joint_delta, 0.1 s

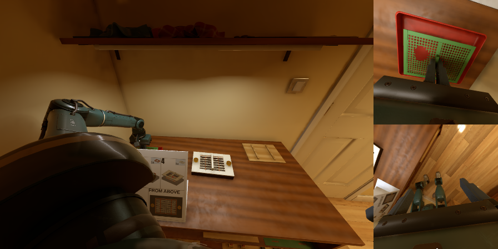R joints 111 45 -89 114 -70 98 -110, 384 -162 388, 0 0 -100, 0 -100 0, 110. L joints 52 89 -90 74 101 -53 -158, 292 638 64, 0 1 -100, -65 76 1, 5. Torso joints 467. Base. Head 45 34. Camera 92 63 634, 59 58 -56, 71 -71 0

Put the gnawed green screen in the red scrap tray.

R500499500500500500500500 L492493495495505513499496 B500500500
